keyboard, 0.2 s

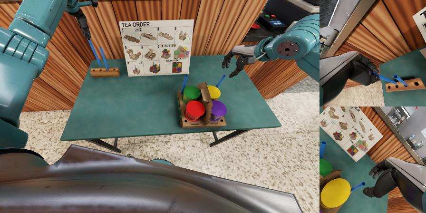R 304 321 376, 3 100 7, -11 -7 99, 41, tips 15 19 125, 24 75 126, 6 75 125. L -372 287 593, -9 99 -10, 48 -5 -88, 5, tips 15 -37 125, 24 -56 125, 7 -58 125. Base. Camera 532, 0 86 51, 100 0 0

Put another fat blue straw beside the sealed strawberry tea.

L> x3 thumb -1 1 0
